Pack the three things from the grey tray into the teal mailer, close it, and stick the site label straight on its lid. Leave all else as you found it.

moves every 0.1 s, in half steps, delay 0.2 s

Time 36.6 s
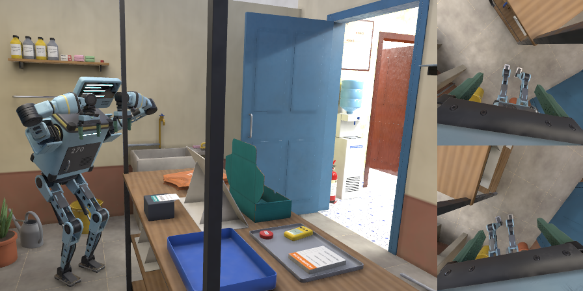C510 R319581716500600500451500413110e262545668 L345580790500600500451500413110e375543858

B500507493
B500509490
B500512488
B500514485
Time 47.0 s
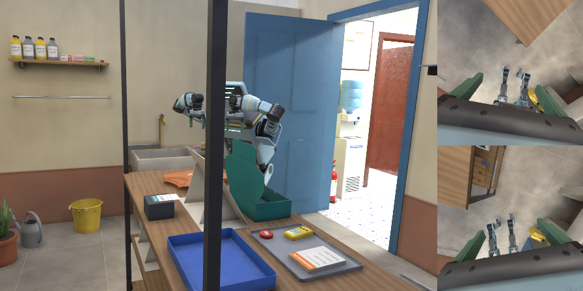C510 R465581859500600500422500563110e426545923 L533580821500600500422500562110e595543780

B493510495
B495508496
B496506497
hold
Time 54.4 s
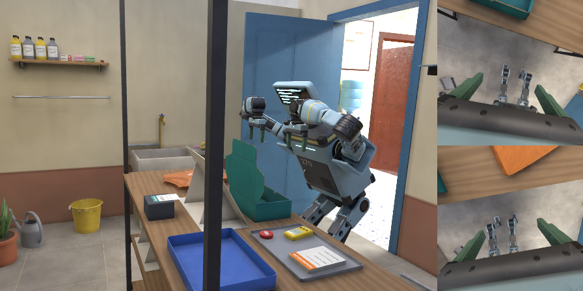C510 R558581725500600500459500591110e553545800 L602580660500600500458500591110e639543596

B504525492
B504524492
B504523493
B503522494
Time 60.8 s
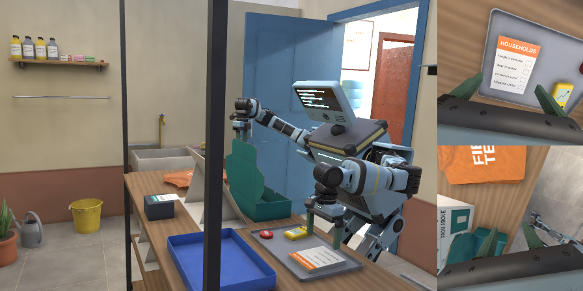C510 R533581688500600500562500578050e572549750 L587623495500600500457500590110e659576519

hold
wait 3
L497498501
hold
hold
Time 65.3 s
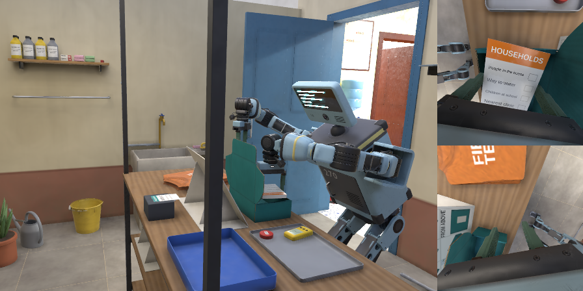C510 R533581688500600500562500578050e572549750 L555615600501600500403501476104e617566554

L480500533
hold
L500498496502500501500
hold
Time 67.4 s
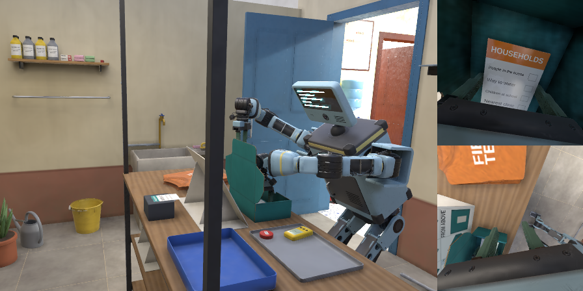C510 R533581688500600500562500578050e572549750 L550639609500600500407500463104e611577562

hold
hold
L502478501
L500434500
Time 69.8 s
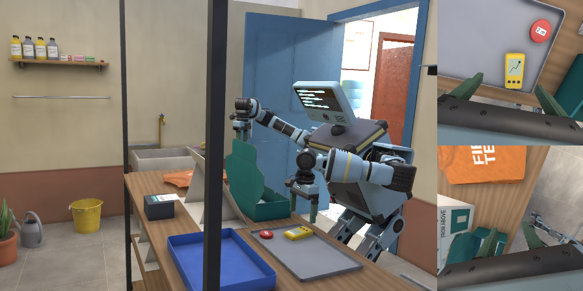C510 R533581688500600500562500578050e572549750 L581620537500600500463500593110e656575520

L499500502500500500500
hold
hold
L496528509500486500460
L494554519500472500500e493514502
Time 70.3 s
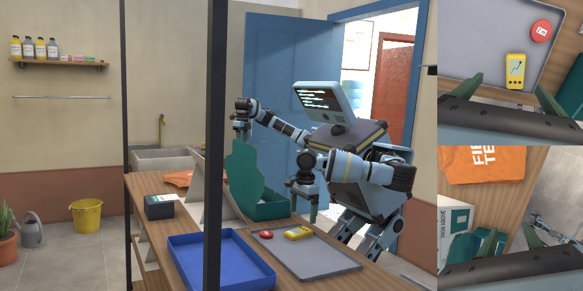C510 R533581688500600500562500578050e572549750 L581620537500600500463500593110e656575520

L494562519500472500500e493518502
L497556514500478500500e493518502
L500552506500488500500
L499544502
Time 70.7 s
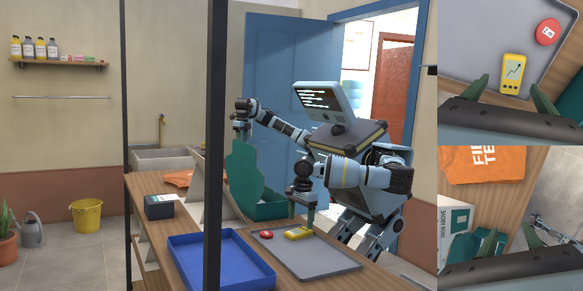C510 R533581688500600500562500578050e572549750 L580633540501600500446500584070e654579520

L500528500
hold
hold
hold
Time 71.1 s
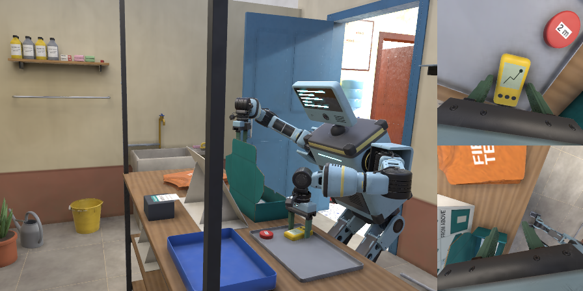C510 R533581688500600500562500578050e572549750 L580639541500600500445500583070e654581520

L500500500500500500460
L500500500500500500460
L500500500500500500460
L500500500500500500460
L500500500500500500490
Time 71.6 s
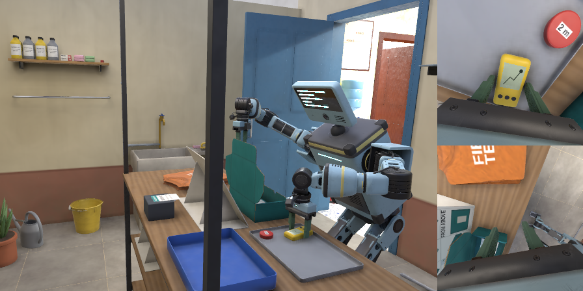C510 R533581688500600500562500578050e572549750 L580639541500600500445500583054e654581520

L500500500500500500490
L499474504500500500490
L496432509
L487414532
L477426564
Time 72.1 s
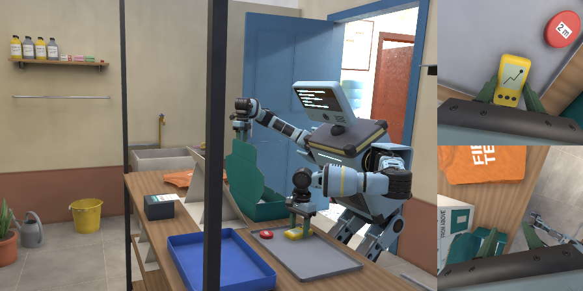C510 R533581688500600500562500578050e572549750 L579632541500600500445500583053e654579521

L466446586e445468530
L461458592500502500500e438472538
L460466596e435480543
L459474598e433482551
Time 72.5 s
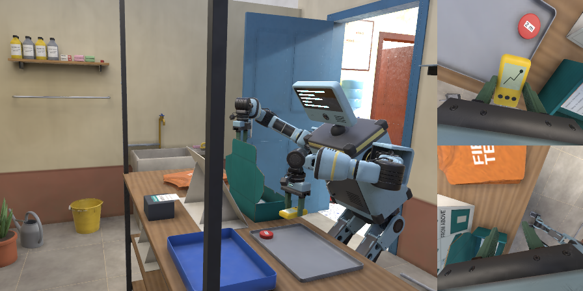C510 R533581688500600500562500578050e572549750 L573619558500600500445500584053e643572527

L459484598500502500500e436486554
L456492599e435490560
L456496601e437492566
L457500597501502503500e440494569
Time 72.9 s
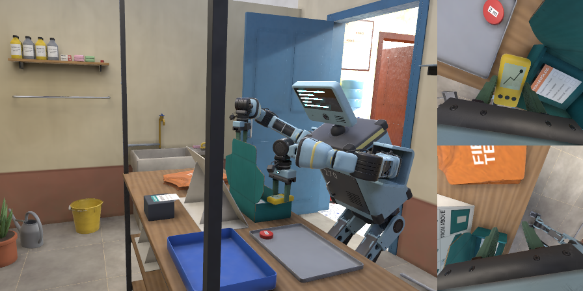C510 R533581688500600500562500578050e572549750 L563615580501600500446500584053e628569539

L457500597
L455498598500502500500
L454498600
L456500599
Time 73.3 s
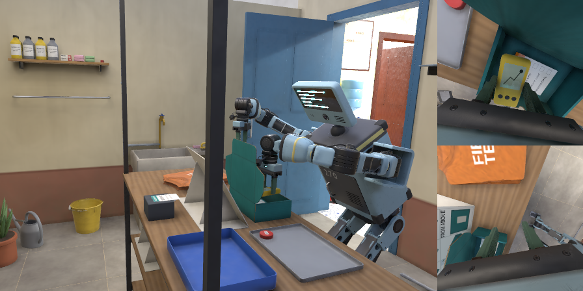C510 R533581688500600500562500578050e572549750 L554615602500600500447500585053e615568557

L468500575
L484500535
L496500505501502503500
hold
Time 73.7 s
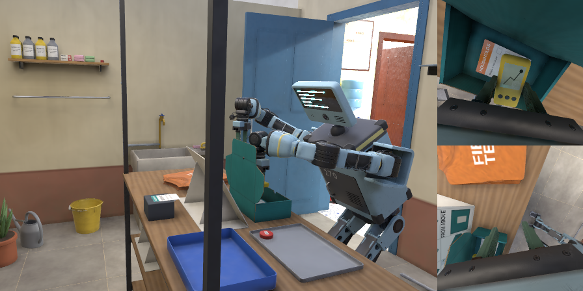C510 R533581688500600500562500578050e572549750 L547615618501600500447500585053e608568572

L501498498500500500500
L500516500
L500546500
L498570499
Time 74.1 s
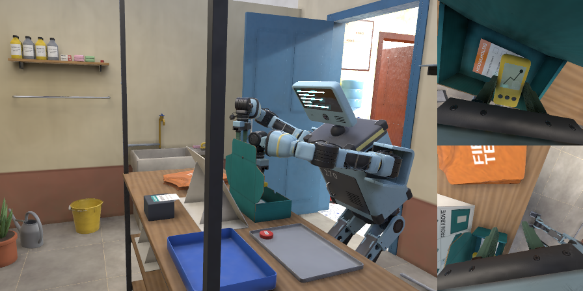C510 R533581688500600500562500578050e572549750 L547615618500600500448500585053e608569572

L498572499
L500564500
L500544500
L500524500
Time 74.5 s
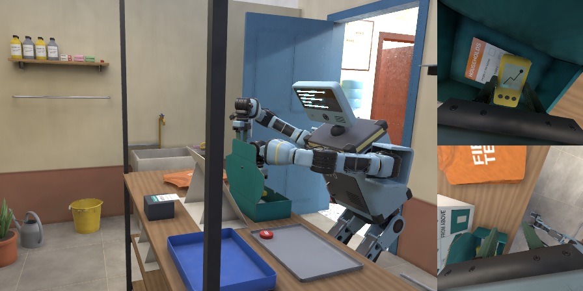C510 R533581688500600500562500578050e572549750 L546630618500600500448500585053e607577570

L500510500
hold
hold
L500498500500500500516
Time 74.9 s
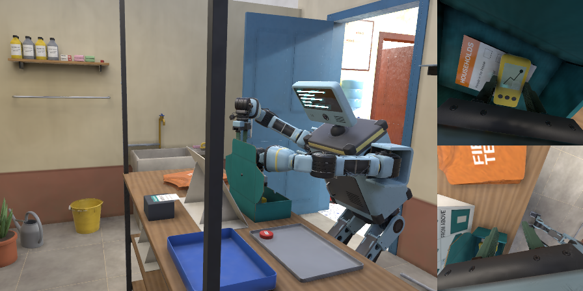C510 R533581688500600500562500578050e572549750 L546635618500600500448500585053e607579570

hold
hold
hold
L500494500
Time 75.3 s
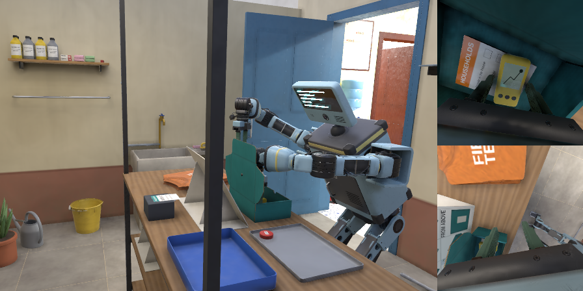C510 R533581688500600500562500578050e572549750 L546635618500600500448500585069e607579570

L500456500
L501414496
L513404479500492500500
L524422456500484500500e522452461
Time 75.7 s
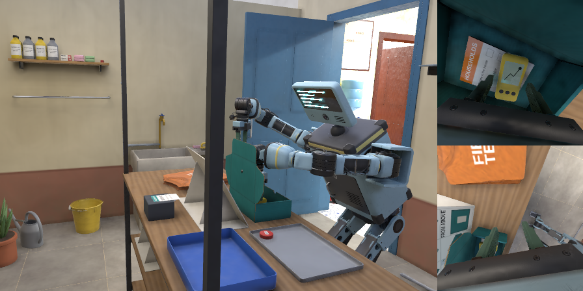C510 R533581688500600500562500578050e572549750 L546625617500600500448500585069e608574570

L536456430500474500500
L547484415501466498500
L550498406501462498500
L550500406500462500500
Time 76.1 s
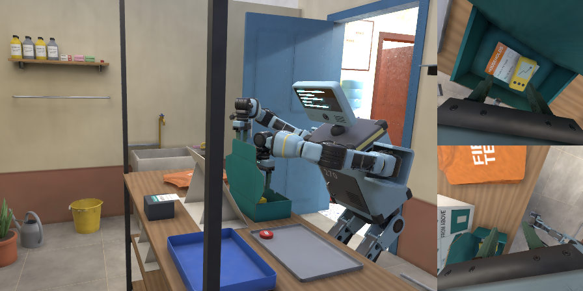C510 R533581688500600500562500578050e572549750 L554614604500600500433500574069e615567557

L550500406500462500500
L550500406501462498500
L550500406501464498500e566496436
L550500406501464498500
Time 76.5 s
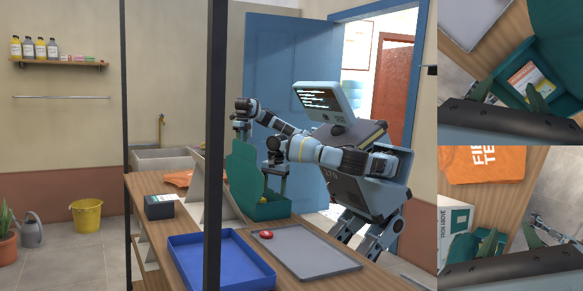C510 R533581688500600500562500578050e572549750 L565614583499600500414499551069e628568539

L548500405500462500500
L543502403498460499500
L525502398498460499500
L506504397501458498500
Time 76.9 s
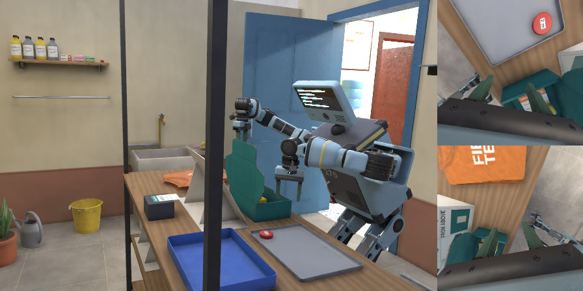C510 R533581688500600500562500578050e572549750 L576614561499600500403499524069e644568527

L482508400501458498500
L460510405500460500500
L446510410498460499500
L436512418497460501500e450498529
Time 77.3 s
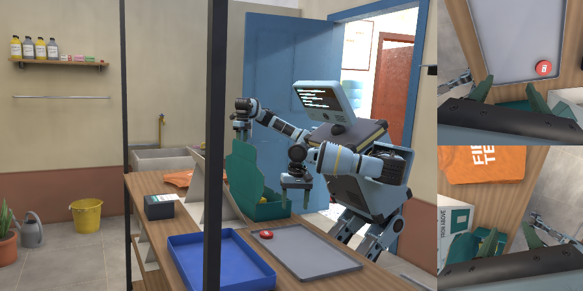C510 R533581688500600500562500578050e572549750 L571616537500600501401500488069e648571524

L427518456497456501500e434498543
L419520498497452501500
L423522543497454501500
L438520570499462502500
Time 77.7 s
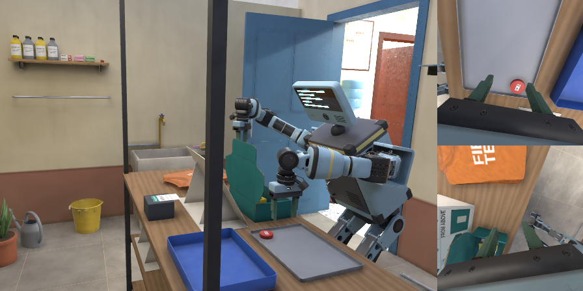C510 R533581688500600500562500578050e572549750 L558619529501600501409501459069e634571533

L464512552499478502500
L488504519
L499502502
hold
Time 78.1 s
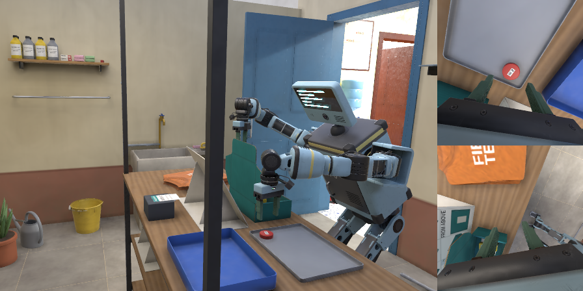C510 R533581688500600500562500578050e572549750 L549622538500600500418500443069e626572541

hold
hold
L498538499500500500495
L496574499
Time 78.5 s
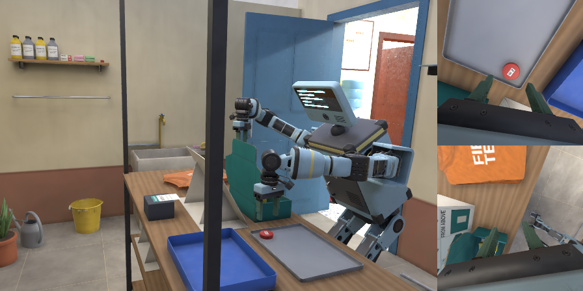C510 R533581688500600500562500578050e572549750 L549623539500600500418500443069e626572540

L497582497
L496564499
L500538500
hold
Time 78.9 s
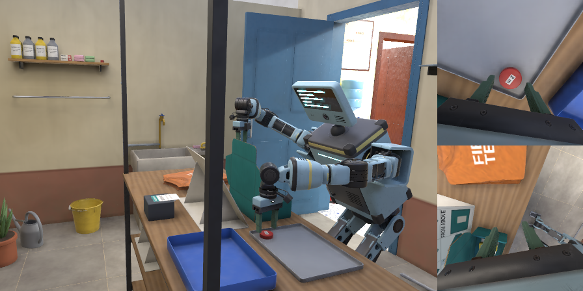C510 R533581688500600500562500578050e572549750 L548638538500600500418500443064e625580540

L500500500
hold
L500500500500500500460
L500500500500500500460
L500500500500500500460
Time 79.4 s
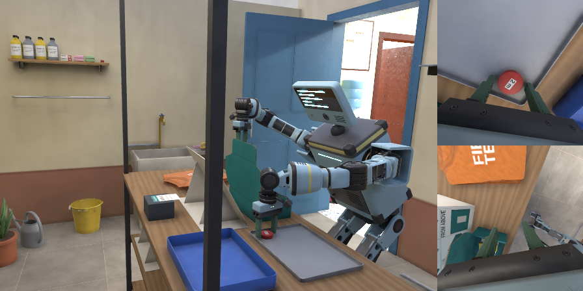C510 R533581688500600500562500578050e572549750 L549639538500600500418500443059e625581540

L500500500500500500490
L501492498500500500490
L504458491500500500490
L510426480
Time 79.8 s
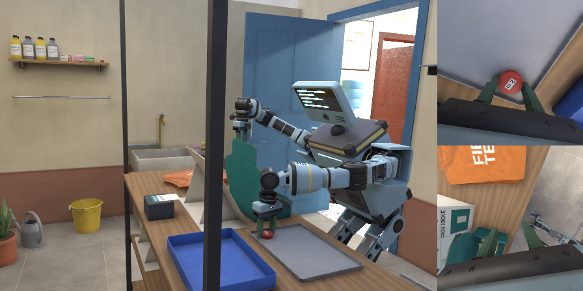C510 R533581688500600500562500578050e572549750 L549639538500600500418500443050e626581540

L527430455500502500500
L545450436
L562462458
L574466499500502500500
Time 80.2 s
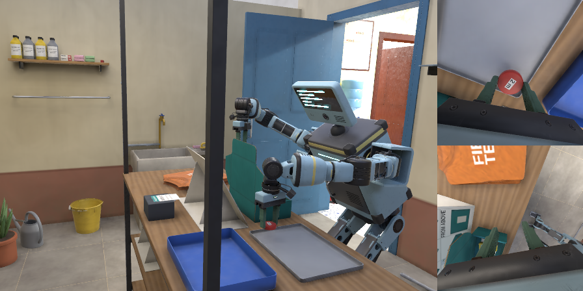C510 R533581688500600500562500578050e572549750 L554625529500600500417500444050e631574535

Re500500500 L576470537e572480453
L571476565e561484466
L558480581501502498500e538488481
L544484589e516488493
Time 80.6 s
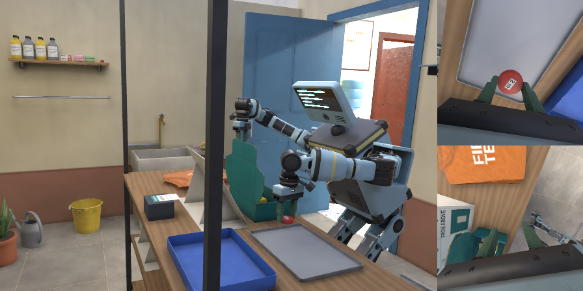C510 R533581688500600500562500578050e572549750 L569619533499600499417499445050e647571525

L522488597e493486506
L500492599503502499500
L478494599
L464500596
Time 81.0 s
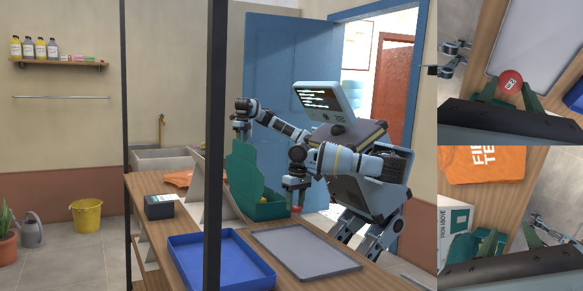C510 R533581688500600500562500578050e572549750 L576615552499600499416499446050e646568525

L457500593
L457500593500502500500
L457500593
L455500592e441490563
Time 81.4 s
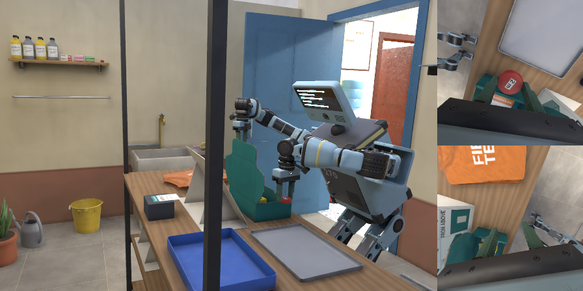C510 R533581688500600500562500578050e572549750 L567615576500600500415500447050e632567536

L455500592502502501500e443488568
L460498583e451494564
L475498552
L491500516499500502500
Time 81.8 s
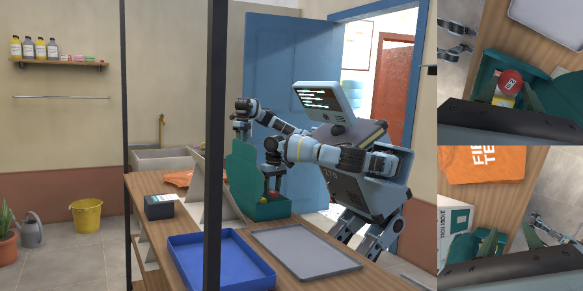C510 R533581688500600500562500578050e572549750 L557615596501600500415501448050e619565550

hold
L501500498
L500504500
L500532500
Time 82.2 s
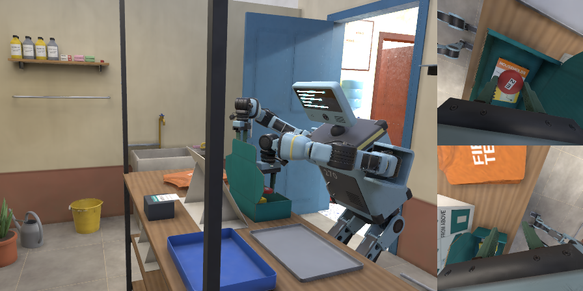C510 R533581688500600500562500578050e572549750 L556615598500600500415500448050e618565552

L500562500
L500576500
L500574500
L502556501
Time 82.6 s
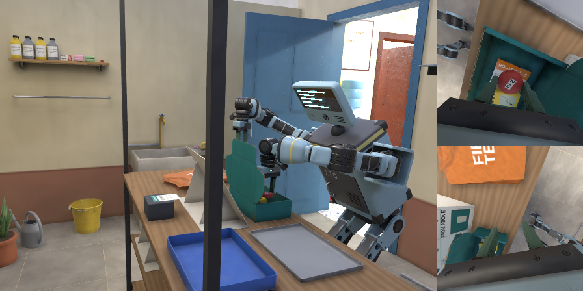C510 R533581688500600500562500578050e572549750 L556624598500600500415500448050e617571551

L502538501
L500516500
hold
hold
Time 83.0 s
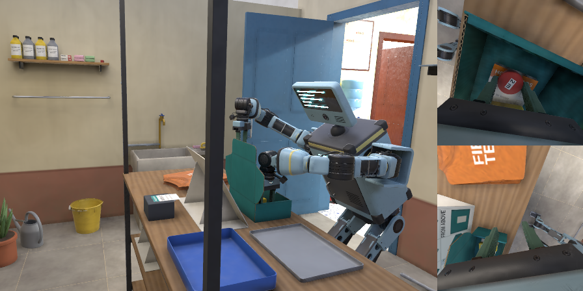C510 R533581688500600500562500578050e572549750 L556635598500600500415500448050e617576551

R500500500500500500490 L500500500500500500518
hold
hold
hold
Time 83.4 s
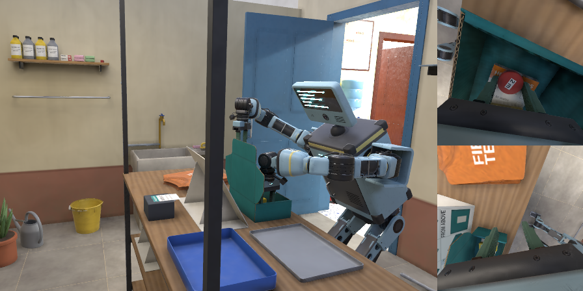C510 R533581688500600500562500578040e572549750 L556635598500600500415500448068e617576551

L500492500
L500456500
L501418498
L504404489
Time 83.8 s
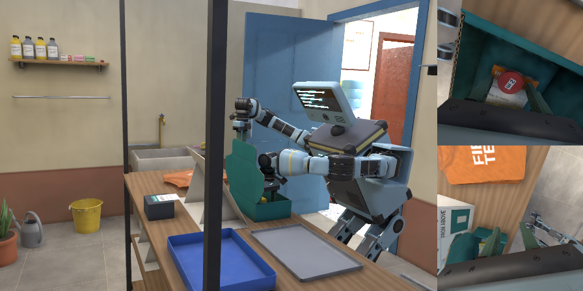C510 R533581688500600500562500578040e572549750 L556634598500600500415500448068e617574551

L509406478502502501500
L516416459504504501500
L524424441504504501500e541464461
L527432433504506501500e544468459
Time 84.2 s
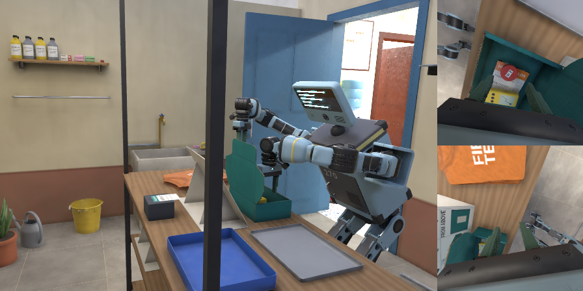C510 R533581688500600500562500578040e572549750 L558611593499600501414500449068e622565548

R496500494500502500500 L527434431504506501500
R478494468498512499500 L529436432506504502500
R458484438495522496500 L528432429506504502500
R451482423494524493500 L526436429504506501500
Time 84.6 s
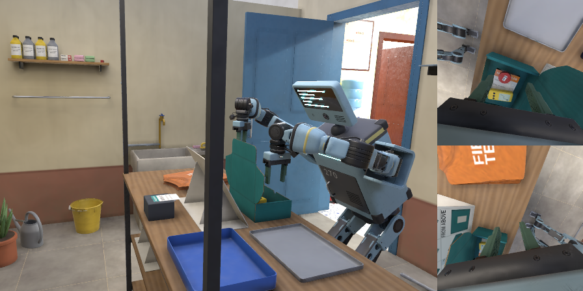C510 R531580685501600499566500576040e571548747 L565595578497600505412500452068e632559538

R449484422493526495500 L522436433504506501500
R452486421493528495500 L498440439506508502500
R457492418491528494500 L469450449507508503500
R464504412491528496500 L434478476507508503500
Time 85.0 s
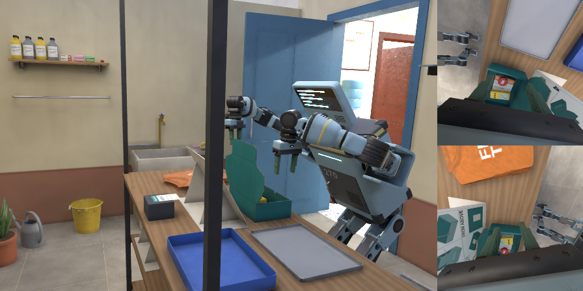C510 R521577670505600495578500563040e566546726 L569583564495600509410500456068e638555534

R473516412493526497500 L412504506506506502500
R481520417493526497500 L406518521504506501500
R487522424492524499500 L414520522503506503500
R492518445494516500500 L438514516
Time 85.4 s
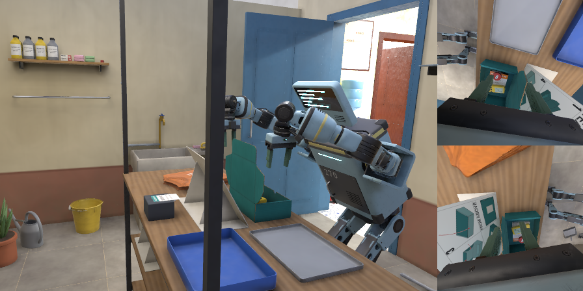C510 R514579651507599488589499546040e564548706 L554579561495599515408501461068e626555547

R496508477 L474508507
R500500496
hold
hold
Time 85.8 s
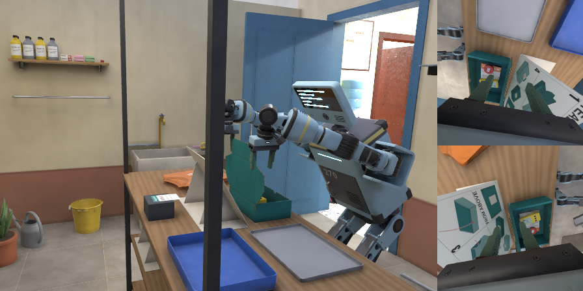C510 R513582642507598484593500537040e565550699 L544582563494598516407500463068e619555555

hold
hold
R500504500500502500486 L499504502500500500460
R503520497e497500512 L500520504500500500460
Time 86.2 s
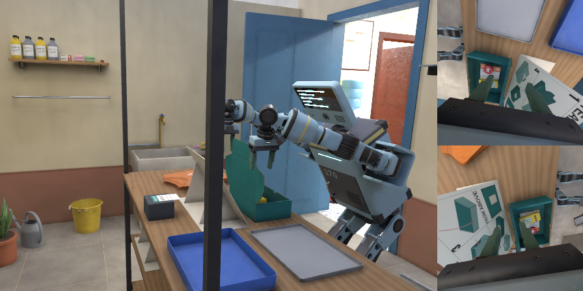C510 R513582642506598484593500537039e565550700 L544582563494599516407500463066e619555555

R506540496 L502540505500502500467
R507548494 L502548505
R504548495 L502544507
R503528497 L500526504
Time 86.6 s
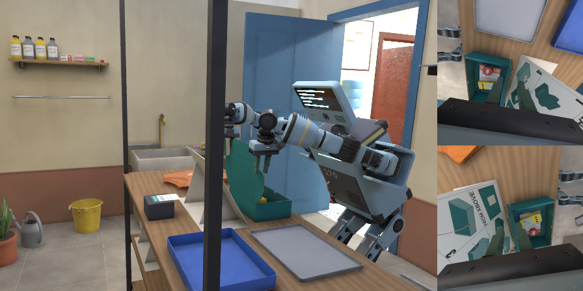C510 R514590641506599484593500536026e563552703 L544590565494599516407500464026e621559551

hold
hold
R500498500501498498500
hold
